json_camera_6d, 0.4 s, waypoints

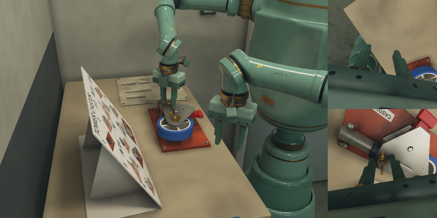R 17 -27 1174, 0 88 48, 83 27 -50, 32. L 173 89 847, 1 88 48, -88 -22 42, 49. Base. Camera 625, 0 -88 -47
{"right": {"position": [0.017, -0.027, 1.174], "rotation": [0.565, -0.392, 0.726, 0.825, 0.269, -0.496], "gripper": 0.032}, "left": {"position": [0.173, 0.089, 0.847], "rotation": [-0.475, 0.423, -0.771, -0.880, -0.221, 0.421], "gripper": 0.049}, "base": [0.000, 0.000, 0.000]}

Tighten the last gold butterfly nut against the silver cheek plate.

{"right": {"position": [0.017, -0.027, 1.174], "rotation": [0.565, -0.387, 0.729, 0.825, 0.264, -0.500], "gripper": 0.000}, "left": {"position": [0.173, 0.089, 0.847], "rotation": [-0.475, 0.423, -0.772, -0.880, -0.221, 0.421], "gripper": 0.049}, "base": [0.000, 0.000, 0.000]}
